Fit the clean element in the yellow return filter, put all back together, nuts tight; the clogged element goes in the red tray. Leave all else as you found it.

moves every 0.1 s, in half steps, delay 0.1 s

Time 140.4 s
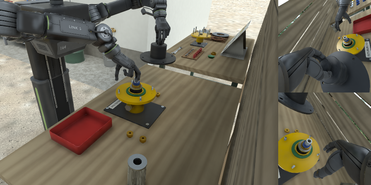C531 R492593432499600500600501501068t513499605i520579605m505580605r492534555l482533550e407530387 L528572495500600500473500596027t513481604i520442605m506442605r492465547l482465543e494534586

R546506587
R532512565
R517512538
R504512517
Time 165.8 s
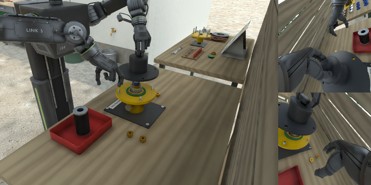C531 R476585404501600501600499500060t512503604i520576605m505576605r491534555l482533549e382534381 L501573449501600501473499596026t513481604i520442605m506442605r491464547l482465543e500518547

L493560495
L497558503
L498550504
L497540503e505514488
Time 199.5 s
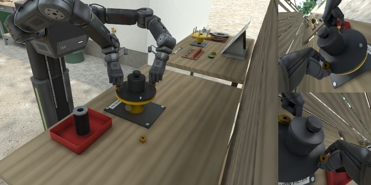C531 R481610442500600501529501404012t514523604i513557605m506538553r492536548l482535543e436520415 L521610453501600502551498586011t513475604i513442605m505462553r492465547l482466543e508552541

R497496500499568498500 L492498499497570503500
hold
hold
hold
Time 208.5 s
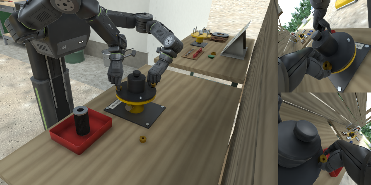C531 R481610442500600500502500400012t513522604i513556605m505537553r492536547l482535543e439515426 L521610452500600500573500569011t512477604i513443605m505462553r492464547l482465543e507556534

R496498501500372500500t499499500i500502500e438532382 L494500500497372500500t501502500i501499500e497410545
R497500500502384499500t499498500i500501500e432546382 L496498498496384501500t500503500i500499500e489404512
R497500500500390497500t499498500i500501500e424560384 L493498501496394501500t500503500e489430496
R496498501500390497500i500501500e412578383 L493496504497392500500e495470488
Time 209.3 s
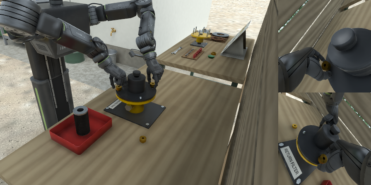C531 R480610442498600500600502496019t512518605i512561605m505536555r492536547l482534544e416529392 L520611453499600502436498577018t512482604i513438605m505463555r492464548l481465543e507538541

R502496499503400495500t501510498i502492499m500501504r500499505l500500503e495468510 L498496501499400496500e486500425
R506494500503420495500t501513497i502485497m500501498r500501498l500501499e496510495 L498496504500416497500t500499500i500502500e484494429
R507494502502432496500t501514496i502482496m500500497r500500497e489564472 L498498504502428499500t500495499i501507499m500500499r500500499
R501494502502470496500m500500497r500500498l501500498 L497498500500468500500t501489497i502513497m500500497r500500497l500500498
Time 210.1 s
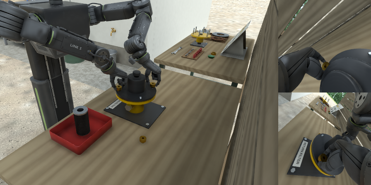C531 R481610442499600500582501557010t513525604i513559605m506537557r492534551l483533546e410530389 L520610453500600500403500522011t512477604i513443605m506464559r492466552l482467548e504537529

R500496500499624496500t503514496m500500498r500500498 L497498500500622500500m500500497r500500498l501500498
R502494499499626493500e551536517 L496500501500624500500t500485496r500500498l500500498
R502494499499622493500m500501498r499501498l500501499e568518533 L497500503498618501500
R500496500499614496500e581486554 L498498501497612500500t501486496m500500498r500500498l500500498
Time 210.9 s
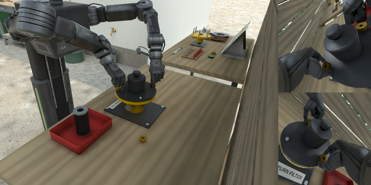C531 R481610442500600501575501434011t513525604i513558605m506538553r491535548l482534544e428530400 L520610453501600502498498600010t513476604i512443605m506464554r492466548l482467544e508545546

R497496497497638500500r500501499l500501499e567426651 L496500501497642503500
R497494497497614500500t501510497i501491498r500501500e545450620 L493498501495616504500t500491497i501510497e487536408
R499496498499532498500t500503500i500499500r500500501l500499500e514462565 L493498501496532501500t500499499i500503499
R496496498502446499500t500501500i500502500r500499500l500499501 L494498500499446498500t501502500i500500499
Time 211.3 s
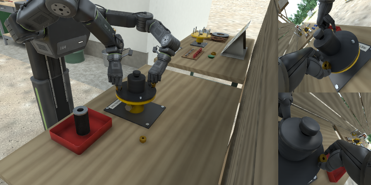C531 R481610442500600500510500401012t513523604i513557605m506538553r491535547l482535543e440518424 L521610453500600501567500574010t513475604i513442605m506463553r492465548l482466543e507556535

R494496500500388500500t501500500i500503500e458492436 L494498500502388496500t501502500i500499500e507450576
R493498501501370502500t500500499i500503500e442528384 L494498500500370497500t501502500i500499500
R494500500500376500500t499499499i500503500e437540378 L496498498497376500500t501502500i500499500
R497500497502388499500i500503500e431546386 L496498498496390501500
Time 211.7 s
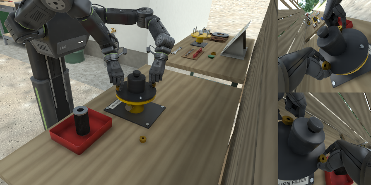C531 R481610442500600499552500414015t514521605i513560605m506538553r491534547l481534544e435515418 L520610453501600502528497596015t514478604i513439605m506463553r492465548l482466543e508549543

R497500500502392499500t499497500i500501500m500499502r500500501l501500501e424558391 L493498501496398501500t500502500m500501501r500501501l500501501e488428492
R497500503502392499500e416568393 L493496504497396500500t500503500m500501504r500500502l500501503e494470487
R497500503502388499500t500498500i500499500r500500501e412568404 L496496501497390500500t499503500m500500505r500500503e499498477
R496500501502380499500m500500504r500500502l500500501e416556424 L500494497496382498500m500500505r500501503
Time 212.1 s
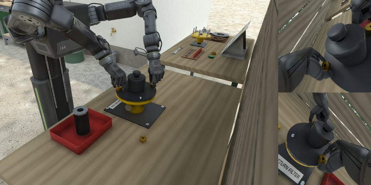C531 R481610442499600500593501463018t513519604i513562605m506537554r492534548l482534544e423524399 L520611454500600502465498594017t514480604i513438605m506463554r492466549l482467544e506536543

R494500500502372499500t500501500i500499500m500500508r500500507l500499505e430536447 L502496496497374497500t499500501i499499501m500500506r500501505l500500505
R496498501503380497500t500504500i500495500l500499505 L500496497497382497500t499496501r500500505
R500496500503400495500i500499500r500500505e491468508 L497496500497400497500
R506494500503418495500t500504500i500499500e497498500 L497498503499416498500t500495500i500499500e484496432
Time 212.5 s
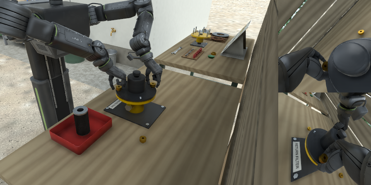C531 R480611442497600499595503532018t513519604i512563606m506536561r492534554l482533548e412530389 L520611453499600501413499549018t513481605i512437606m506464561r492467554l482467549e506537535

R506494500503428495500t499500500i501496499e488554476 L498498504502426499500t501495499i501507499
R501496502502464496500t500505499i501491498m500500499r500500499l501500500e484560472 L498498501502462499500t501491497i501512497m500500498r500500498l501500498
R497498500502510499500t501511497i502486497m500500497r500500497l501500498e497504497 L499498498502510499500t502485495i502517496m500500497
R497498500500548500500t502515496i502484496 L498500501500550500500t502485495i502513496r500500497
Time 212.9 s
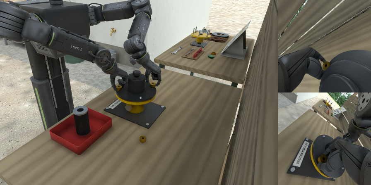C531 R481610442499600500573501568013t513522604i513559605m506537562r492534555l482533550e410533388 L520610453500600500400500508012t512478605i513442605m506464562r492466555l482467550e503536525

R497498505500570500500m500500497 L498498504500574500500t502484496i502513497m500500497l500500498
R497500505500594500500t501512497i502484496m500500497r500500498l500500498 L500498503500598500500i502513497r500500498e513498568
R497498503500618497500r500500498 L497498500500618500500m500500497r499500498l500500498
R500496500500626494500m500500497r500500498l500500498e541542507 L496500501501624502500r499500498l500500498
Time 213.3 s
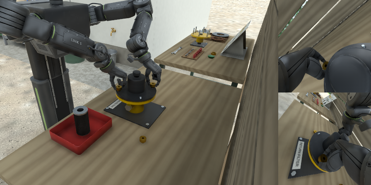C531 R481610442498600499592502538010t511525604i513558605m506537558r492534552l482533547e411530389 L520610453500600500410500544011t513477604i513443605m506463558r492466552l482467547e505536533

R500496500500622494500i501484495r500500498l500501498 L497500503498620501500
R500498500499612496500e573504542 L498498501498610501500i502515496m500500497r500500498l500499498
R498498501499606498500t503513496m500500498r500500498l500501498e582472564 L500498500497602500500
R498498501499600498500e583444584 L499498498497598500500
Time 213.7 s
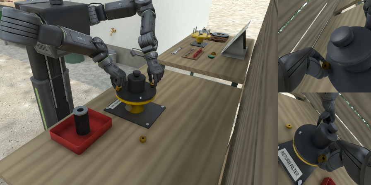C531 R481610442499600501595501468011t512524604i514557605m506537556r492534550l482534545e419536391 L520610453500600502460498592010t512475604i512442605m506463556r491466550l482467545e506535543

R498498501497606500500e583428603 L499498498497606500500t502487496m500499499r500499498l500499498
R497498500497618500500i501486496m500501498r500501499l500501499e581420628 L497498500497620503500
R497498500497632500500e576422646 L497498500497634503500
R496498498497640500500e563434649 L496500501497642503500
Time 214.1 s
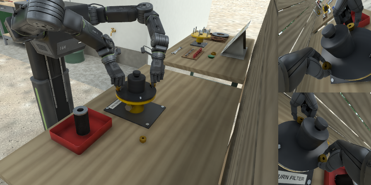C531 R481610442500600501558501419011t513523604i513557605m506537554r492534548l482535543e433525408 L521610453501600502521498598011t513476604i512443605m506463553r492466548l482465543e508548544

R497496500499618498500e544464612 L493498501497618503500t500486496r500499500
R497496500499572498500r500501499 L493498501497574503500
hold
hold
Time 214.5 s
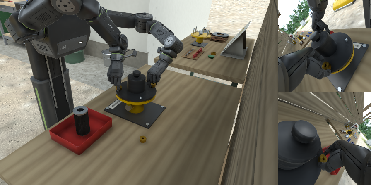C531 R481610442500600500497500400012t513523604i513556605m506538552r492535548l482535543e441517428 L521610453500600500576500565011t513476604i512442605m506462553r492465547l482465543e506557530

Rt501516495r499501499
hold
R496498501500492500500t501512497i502491498 L496498501502492499500t501489497i502511497
R497498500500454500500t501504499i501497499r501500500 L496498501502454499500t501496499i501504499
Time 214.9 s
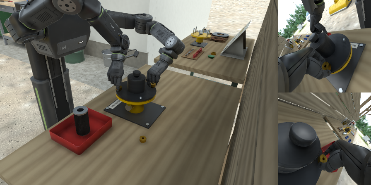C531 R481610442500600500489500401012t513523604i513556605m506538552r491536547l482536543e441517428 L520610453499600499581501559011t512476604i512443605m506462553r492465547l482465543e506557529

R496498498500410500500t500499500i500501500e488490489 L496498501502410496500t500501500i500499500e514474578
R496498498500376500500t500498500e458488433 L496498501500376497500t501501500i500498500
R496498501501364502500t499498500i500502500e443520388 L497498500499364498500t501502500i500498500e504424575
R496498501502372499500t499498500i500502500e434536375 L496498498497372500500t501503500i500499500
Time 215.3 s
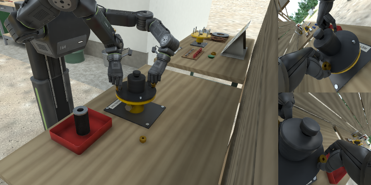C531 R481610442500600499530499405015t514520604i513558605m506538552r492536547l482536543e438514424 L520610453501600502551498586013t511477604i512440605m506462553r492465547l482465543e508553539

R496498498502386499500i500501500e432544384 L496496498496386501500t500503500i499499500
R497500500502396499500t500498500r500499501e427554391 L493496501496396501500t500504500i500499500m500500501r500500501l500500501e487418490
R496500501502396499500m500499504r500499504l500500502e417570389 L493498504497398500500i500499500m500501504r500502502l500501503e493472492
R497498503500390497500i500501500m500499505r499499503l500499503e411576397 L494498502497392500500t501502500i501500500m500500505r500501505e502516490
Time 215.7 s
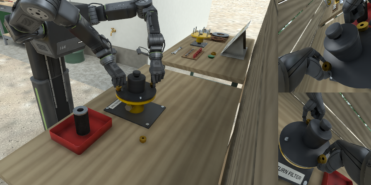C531 R481610442499600500585501447018t513519604i513560605m506538552r492536547l482536543e427520405 L520611453500600502482498598018t512481604i512438605m506462553r492465548l482465543e506537543

R497498500500382497500m500500505r500498503e411568415 L500496497496382498500m500500505r500500504l501502504
R496500498502372499500t499501500m499500507r499499505l501498505e426542442 L502494496495370497500t501499500i500501500m499500506r500501504l501501503
R496500498502378499500t499505500i500496500r500499505l501498505 L500494497496378495500t501495500i500499500r500500504l501501504
R499496498503396497500i500501500 L499496498499396496500t500495500i500499500e487500424
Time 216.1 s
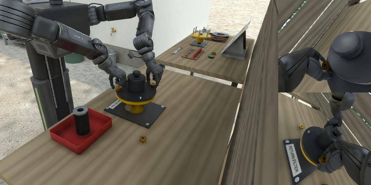C531 R480611442498600499599502512019t513518604i513561605m505537559r492534552l482534546e413531390 L520611453499600501425498566019t512482604i513438605m506463560r492466552l482467547e506538539

R504494499503416495500t500505500m500500501e498488504 L498498501500414497500t500496500m500500501l500500502e484496429
R508494501503428495500t501502499i501495499e489550478 L498498504500424500500t500499500i500502500
R504496502502460496500t501506498i501490498m500500498r500501499l500500498e485564471 L497498503500458500500t501494499i501508499m500500499r500500499l500500499
R500498500502506499500t501512496i502485497m500500497r500500497 L497500500500506500500t501488496i501514497m500500497r500500497l500500498
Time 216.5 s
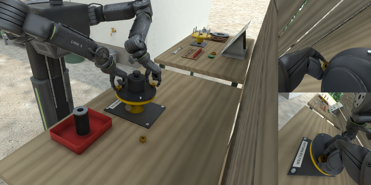C531 R481610442499600499578501563014t513523604i513562605m505537562r492533555l482533550e411529389 L520610453500600500401500515016t512479605i513437605m505463562r492466555l482467550e504538527

R497500500500546500500t501514496i502486497l501500498e507456518 L498500501502546499500t502484495i502516496l501500498
R497500505500568500500i501485497m500500497r500500498l501500498 L500498506500570500500m500500497l501500498
R495500507500592500500t500512497i501485496r500500498 L500498503500594500500m500500497r500500498l501500498e512496566
R497498503502616499500m500500497r500500498l500500498 L498500501501616502500t500486496i501514496r500500498
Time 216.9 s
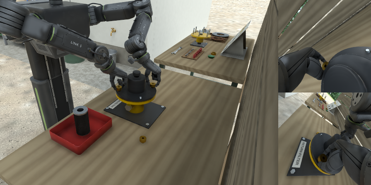C531 R481610442499600500586501551010t513525603i514558605m505537559r492533553l483533548e411529389 L520610453500600500404500529011t514476604i514442605m505463559r492466553l483467548e505538530

R500498500499626496500t503512497r500500498l500500498e539546506 L498500501500624500500m500500497r500500498l500500498
R502498499499624496500t504511497m500500497r500500498 L497498503498622501500r500500498l500500498
R500498500499618496500e577502547 L500498503498616501500
R498498501499612498500t502513496i501486496m500500498r500501498l500501498e586470569 L500498500497610500500m500500498r500500498l500499498e511544528
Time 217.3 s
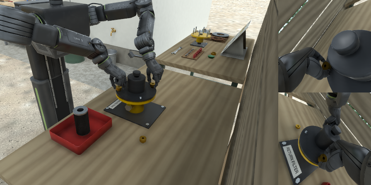C531 R481610442499600501599501486010t513524604i514558605m505537556r492533550l483533545e416535390 L520611453499600502445498583010t513476604i513442605m505463556r492466550l483467546e507538542

R498498501499608498500e588442590 L502498499496608498500e513584521
R498498501497614500500m500501498e589422616 L500498500496614501500
R497498500497624500500e585418638 L500498500497626503500m500499499r500499499l500499499
R496498498497634500500t501513496r499501499l500501499e574424647 L498498501497636503500
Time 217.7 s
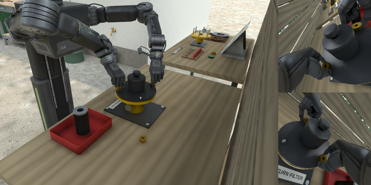C531 R481610442500600501569501428011t514524604i513557605m505537553r492534548l482534544e430528403 L520611453501600502506498600011t514476604i513442605m505463554r492466549l482466544e508548546

R497498497497638500500t500512497i501488497e558450635 L496498501495640504500t499487497i502513497m500499499e485548394
R499496498499576498500t500506499i501495499e530460593 L494498500495576504500t499495499i501506499
R497496500499486498500t499501500i500501500r501499501l500499501 L495498497497486503500t500501500i500501500m500501501r500501501l500501500
R494498500500410500500t500500499i500502500e469482464 L496498498500410500500t501502500i500500499m500501501e508462564
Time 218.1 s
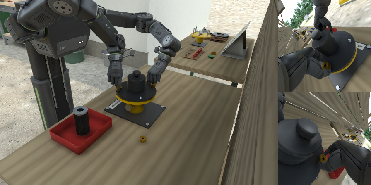C531 R481610442500600500505500400012t514522604i513556605m505538552r491535547l482535543e440517425 L521611453500600500571500571011t513475604i513441605m505462553r492465548l482465543e507557534

R494500500501372502500t501500499i500503500e449510407 L496498501502374499500t501502500i500499500
R494500500501370502500t500499499i500503500e440524388 L494498500500372500500t500502500i500499500
R496500501502380499500e436536386 L495498497496384501500
R496498501502390499500t499500500e429552387 L494498500496396501500t500501500e488416495
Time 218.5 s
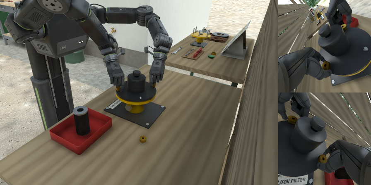C531 R481610442499600500559500419016t515520604i513560605m505538552r493534549l482534544e433516416 L521611453501600502518498598014t514478604i513439605m505463554r492466549l482466543e508547544

R497498503502392499500t499499500i500499500m500500501e418570383 L494498502497398503500i500501500e492458491
R496498501500390497500t499498501m500499505r499500503l501499502e412576391 L494496502498392501500t500502500m500500501r500500501l500500501
R497498500500384497500i500500501l500499504e410570408 L499496498497384500500t500503500m500500504r500500502
R496500498502376499500m500500505r500499503e420564429 L500494497497376497500
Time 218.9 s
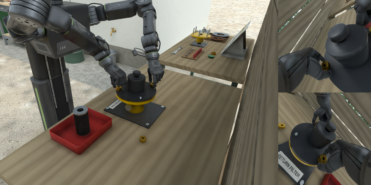C531 R481610442498600500596502471017t514519604i513560605m505537554r492534549l482533544e421525397 L520611453499600502458498591016t514479604i513439605m505463554r492466549l482466543e506537543

R496500501502374499500t499503500i500502500m500500506r500500505l500500504 L502496499496376495500t499497500i500499500m500500507r499500506l501501506
R498496501503388495500t499505500i500501500e476482494 L500496500497390497500i500499500
R503494500503406492500t499505500e493490501 L498498501499406498500
R506494500502420493500t500502499i500494499e490540482 L498498501502418499500t499500500i500501500e482502431
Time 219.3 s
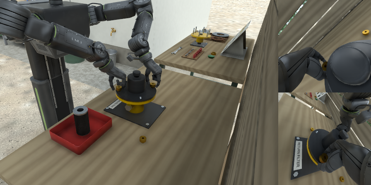C531 R480611442497600499592503540017t513521604i513564605m505537561r492533555l482533549e412529389 L520611453499600500409499542015t513479604i513438605m505463561r492467554l482468548e505537533

R504496502502450496500t501507498i501488498m500500499r500500498l500500499e485562473 L498498501502448499500t501495499i501507499m500500499r500500499l500499500
R498498501502500499500t501513496i502484496m500500497l501500498e488536484 L497498500502500499500t501489498i501513498m500500497r500500497l500500498
R496498501503548500500t501515496i502485496r500500497e488520489 L498500501500550500500t502485496i502515497
R495498504500582500500i502485496m500500497l501500498e490530488 L500498503500584500500m500500497l501500498
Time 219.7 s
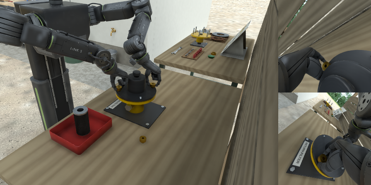C531 R481611441500600500575501566011t513524604i513558605m505537561r492534554l482533549e410535387 L520611453500600500401500511013t512478604i513441605m505463561r491466554l482467549e503536526

R497498505500608500500m500500497r500500498l500500498 L500498503500606500500t502488497i502511497m500500497r500500498l501500498
R500498503500622497500r500500498l500500498 L497500500500620500500t501487497i501512497r500500498e511500575
R500496500500624494500t504512497m500500497r500500498l500500498 L496500501498620501500t501485496i501513497m500500497r500500498l500500498
R500496500499618493500i501484496r500500498e567508532 L497500503498616501500t502484495i502514496r500500498l500500498
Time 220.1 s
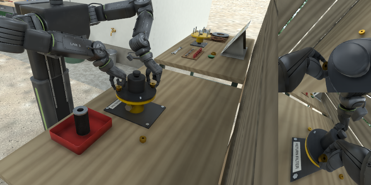C531 R480611442497600500596503526010t511525604i514559605m505537557r492534552l483533547e410540386 L520611453500600501417499555012t512478604i513442605m505463557r491466552l483467547e506536537

R498496501499612496500m500500498r500500498l500501498e584472554 L498498501498608501500i502515496m500500498r500500498
R498496501497606497500t502513496m500500498r500500498e591444572 L500498500497602500500t502486496i502516495m500500498r500499498l500499498
R498498501499602498500e589428587 L499498498497600500500m500499498r500499498
R497498500497608500500e587416607 L499498498497608500500
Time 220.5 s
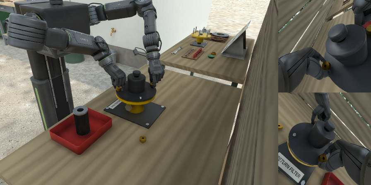C531 R481611442499600501588501452011t513524604i513558605m505537554r492533549l482534544e422538393 L520611453500600502477498597011t512476604i512442605m505463554r492466549l482467544e507537544

R499498498497622500500i502486496m500501499r499501499l500501499e585412630 L497498500498624501500
R499496498497634500500e576420640 L496498501497636503500
R499496498497638500500e562438636 L494498500497640503500
R497496500497608500500e541466599 L493498501495610504500
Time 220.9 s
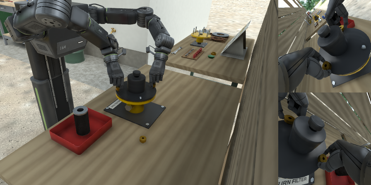C531 R481611442500600501537501407012t514523604i513557605m505537553r492534548l482534543e436524413 L521611453501600502544498590012t513476604i512442605m505462553r492466548l482466543e508552540

R497496500499564498500t501516495r500501499 L493498501497564503500
hold
hold
L494496500500502497500
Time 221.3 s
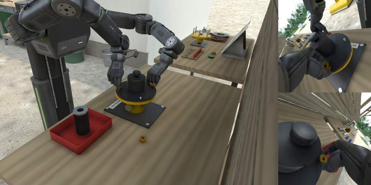C531 R481611442500600500489500401012t512523604i514556605m505538553r491535547l482535543e441519426 L521611453499600500580501559012t512477604i512442605m505462553r492466548l482466543e506557529

hold
R497496500500484500500t502510497i501492498r500501500e498490504 L494498500500486497500t501490498i502510498r500499499l500499500
R497496500500444500500t500502500i500498500r500501500e486472502 L496498501502444499500t500498500i500502500r500500499l500499500
R496496498500402500500t500499500i500501500r500499500 L496498501502402499500t500501500i500499500r500501500l500501500
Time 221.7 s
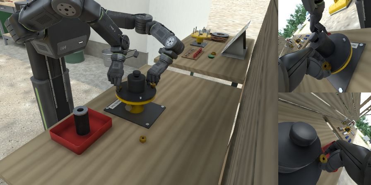C531 R481611442500600500491500400012t513523604i514557605m505538553r491535547l482535543e441519426 L520611453500600500580501560012t512477604i512442605m505462553r492466548l482466543e506557529

R494498500500372500500t499499500i500502500r500499500e453490430 L497498503502374499500i500498500r500500501l500501500e512450590
R494498500500366500500t499499500i500502500e440522388 L497498500499366498500t501502500i500498500
R496500501500376500500t499498500i500502500 L496498498497376500500i500499500
R497500500502388499500e434536396 L496498498494388500500
